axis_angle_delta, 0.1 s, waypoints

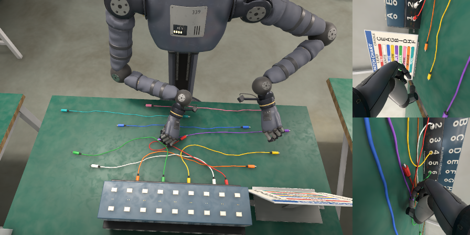R 378 -94 803, 16 -67 -72, 96 27 -3, 0, tips 18 37 104, 18 62 106, 7 43 72, -10 40 64, -21 39 58. L 387 389 908, 20 66 -72, -96 28 0, 9, tips 18 -30 106, 17 -65 108, 7 -43 74, -10 -41 66, -21 -39 60. Base. Camera 791 -37 1760, -49 1 -87, -2 100 2

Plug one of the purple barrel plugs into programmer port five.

right position: -0.3 -0.2 -0.9; rotation: -0.52 0.85 -0.09 0.6; gripper: 0.0; thumb: 0.3 1.6 -0.9; index: 0.4 -1.9 -1.1; middle: 0.0 0.0 -0.5; ring: 0.0 0.0 -0.5; little: 0.1 0.0 -0.3
left position: 0.0 -0.1 0.1; rotation: 0.00 -0.15 -0.99 0.6; thumb: 0.1 0.0 0.0; index: 0.0 0.1 0.0; middle: 0.0 0.0 -0.1; ring: 0.0 0.0 -0.1; little: 0.0 0.0 0.0
base: 0.0 0.0 0.0
